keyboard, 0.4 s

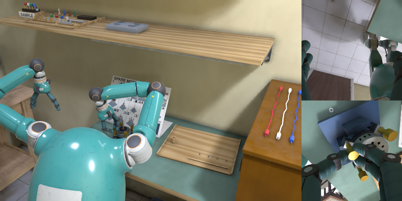R -202 835 1269, 30 95 11, 67 -29 68, 7, tips 0 -14 144, 12 10 147, -12 11 147. L -564 720 1312, 0 100 0, 98 0 -22, 126, tips 0 75 145, 12 -74 147, -12 -74 147. Camera 1815, 0 46 89, 100 0 0

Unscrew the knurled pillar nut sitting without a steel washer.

R> d1 k15 q49 l5 x7
